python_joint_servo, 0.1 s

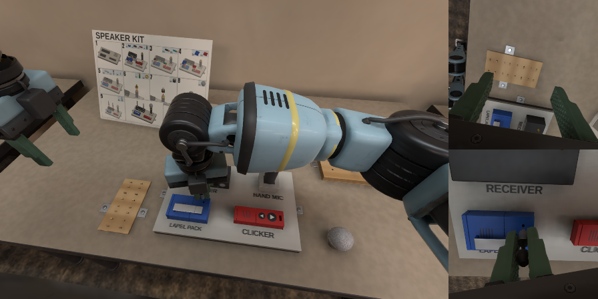R joints 115 -1 -88 93 -96 93 78, 414 89 85, 0 -1 -100, 26 -96 1, 11. L joints 133 73 -85 120 102 -103 -42, 415 360 212, 0 0 -100, 100 0 0, 69. Torso joints 362. Base. Camera 207 10 480, 66 9 -75, 13 -99 0
right.servo_j([2.004, -0.015, -1.533, 1.624, -1.668, 1.623, 1.367])
right.gripper.move(0.011)
left.servo_j([2.321, 1.274, -1.477, 2.087, 1.781, -1.804, -0.726])
left.gripper.move(0.069)
torso.move(0.362)
base.move(0.000, 0.000, 0.000)

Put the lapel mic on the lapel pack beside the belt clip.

right.servo_j([2.001, -0.015, -1.536, 1.623, -1.671, 1.621, 1.367])
right.gripper.move(0.000)
